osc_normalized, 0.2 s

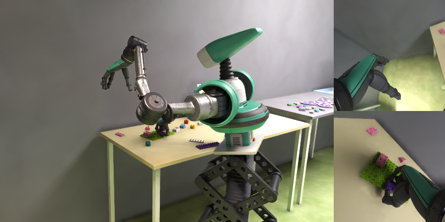R 531 -314 758, 0 -1 -100, 93 -37 1, 16, tips 18 25 106, 18 67 107, 6 45 63, -10 43 56, -22 41 51. L 489 263 1164, 0 0 -100, -100 0 0, 96, tips 15 12 123, 21 -106 124, 4 -106 125, -13 -107 122, -28 -104 102. Base. Camera -289 1503 1428, 39 -89 -25, -91 -40 2

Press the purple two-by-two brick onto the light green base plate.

[0.000, -0.001, 0.005, 0.000, 0.000, 0.000, 0.98, -0.006, -0.058, 0.020, -0.003, 0.066, 0.028, 0.000, 0.000, 0.000, 0.000, 0.000, 0.000, 0.000, 0.000, 0.000, 0.000, 0.000, 0.000, 0.000, 0.000, 0.000, -1.00, 0.000, 0.000, 0.000, 0.000, 0.000, 0.000, 0.000, 0.000, 0.000, 0.000, 0.000, 0.000, 0.000, 0.000, 0.000, 0.000, 0.000, 0.000]
